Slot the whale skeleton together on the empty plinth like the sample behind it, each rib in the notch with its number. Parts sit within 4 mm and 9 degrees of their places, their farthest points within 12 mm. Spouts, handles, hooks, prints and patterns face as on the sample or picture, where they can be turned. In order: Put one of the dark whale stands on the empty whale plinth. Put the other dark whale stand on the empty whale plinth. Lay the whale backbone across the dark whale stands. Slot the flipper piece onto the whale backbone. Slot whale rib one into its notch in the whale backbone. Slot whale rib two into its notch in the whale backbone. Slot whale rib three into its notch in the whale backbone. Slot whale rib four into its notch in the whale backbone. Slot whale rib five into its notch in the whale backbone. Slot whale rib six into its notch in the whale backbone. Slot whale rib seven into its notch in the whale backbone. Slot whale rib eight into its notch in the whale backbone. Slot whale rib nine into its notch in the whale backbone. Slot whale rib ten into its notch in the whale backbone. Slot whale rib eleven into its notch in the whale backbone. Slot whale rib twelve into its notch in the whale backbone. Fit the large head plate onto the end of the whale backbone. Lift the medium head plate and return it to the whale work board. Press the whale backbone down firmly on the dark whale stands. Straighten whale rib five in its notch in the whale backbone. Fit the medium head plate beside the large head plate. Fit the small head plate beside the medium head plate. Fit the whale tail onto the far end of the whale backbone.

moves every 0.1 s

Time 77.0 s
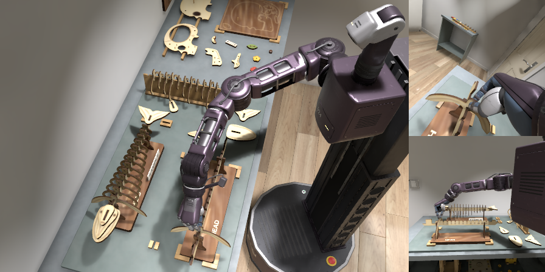C554 R491779367516598489466495406000t514533604i514544606m506538553r491536547l481535543e520727452

R501507500
R501507500
R501506500
R501506500
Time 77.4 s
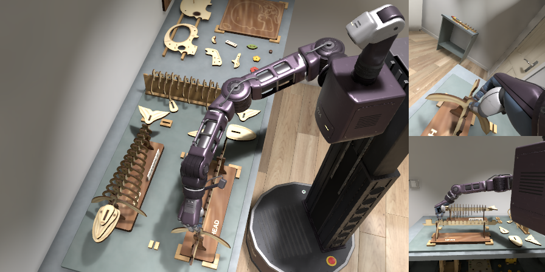C554 R491781367516598489466495406000t514533604i514544606m506538553r491536547l481535543e520728452

hold
hold
R501502501t502514495i503485494
Rt501505498i501495498
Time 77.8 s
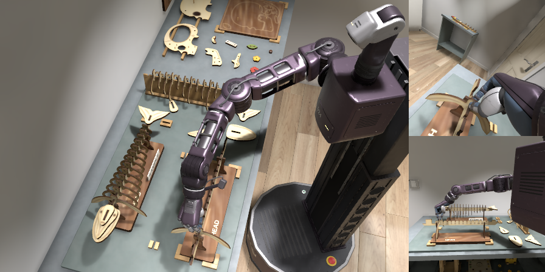C554 R491781367516598489466495406000t514533604i514544606m506538553r491536547l481535543e520728452

R501501502t500499500i500501500
R501500502t500496500i500503500
R501500502t500494500i499504499
Rt499493500i499506499m500498503r500498502l501498502
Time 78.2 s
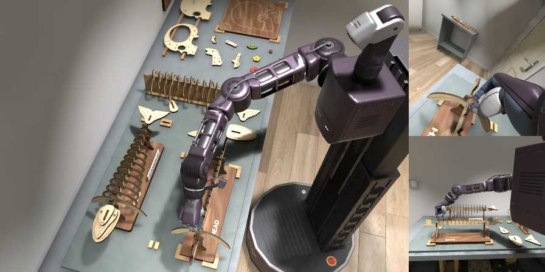C554 R491782367516598490466496406000t513530604i514548606m506538553r491536547l481535543e520728453

Rt499497501i499506499m500499503r500499503l500499502
Rm500499506r500499504l501499505
R501498499i500501500m500500505r500499503l501499504
R501493499m500500503r500498503l500500503
